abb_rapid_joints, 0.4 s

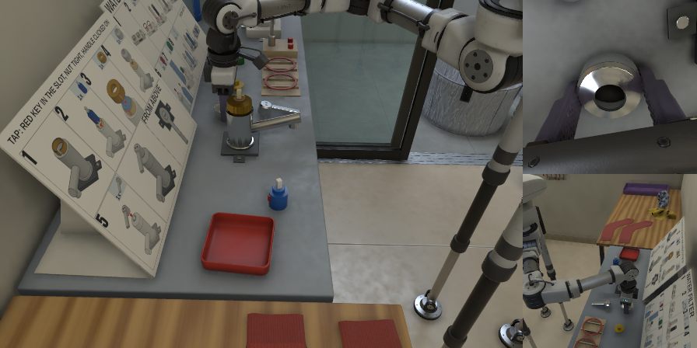R joints 41 93 -88 96 -87 91 -145, 771 68 16, 0 0 -100, -34 94 0, 56. Torso joints 548. Camera 383 856 575, 27 -70 -66, -93 -36 1
MoveAbsJ [40.6,93.0,-88.2,95.5,-86.9,91.4,-144.6], vmax, fine, tool0;
g_MoveTo 55.7;
Set_torso [547.9];

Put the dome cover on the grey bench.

MoveAbsJ [40.7,92.8,-88.0,95.5,-86.6,91.3,-144.8], vmax, fine, tool0;
g_MoveTo 75.1;
